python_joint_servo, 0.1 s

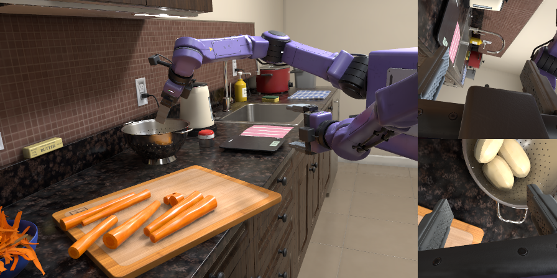R joints 129 58 54 88 35 111 19, 578 -495 207, 21 -58 -78, -57 -73 38, 94. L joints 104 4 64 120 151 -42 -119, 287 -251 162, 7 -100 -5, 4 -5 100, 94. Torso joints 772. Camera 812 563 402, -31 -91 -27, -94 34 -6
right.servo_j([2.252, 1.020, 0.935, 1.540, 0.612, 1.936, 0.329])
right.gripper.move(0.094)
left.servo_j([1.820, 0.071, 1.118, 2.091, 2.632, -0.729, -2.077])
left.gripper.move(0.094)
torso.move(0.772)

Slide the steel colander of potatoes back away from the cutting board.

finish()
